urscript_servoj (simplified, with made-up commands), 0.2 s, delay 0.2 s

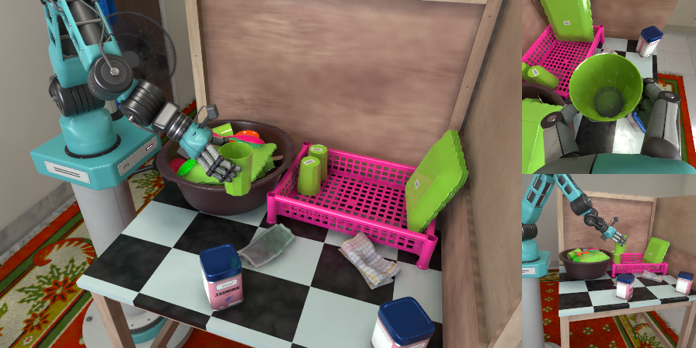R joints 30 28 121 -35 -11 51, 563 -114 298, 78 20 -59, 27 -96 3, 60, tips 0 -40 122, 19 35 123, 0 35 123, -19 32 123. Camera 899 -741 775, -32 75 -58, 92 39 -1
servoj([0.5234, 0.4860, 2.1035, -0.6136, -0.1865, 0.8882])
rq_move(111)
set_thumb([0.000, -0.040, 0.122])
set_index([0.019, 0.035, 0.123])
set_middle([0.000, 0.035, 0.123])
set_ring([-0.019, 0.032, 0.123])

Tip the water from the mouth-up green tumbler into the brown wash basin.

servoj([0.6256, 0.4447, 2.1160, -0.8225, 0.1424, 0.5737])
rq_move(147)
set_thumb([0.000, -0.022, 0.120])
set_index([0.019, 0.026, 0.122])
set_middle([0.000, 0.026, 0.122])
set_ring([-0.019, 0.021, 0.121])
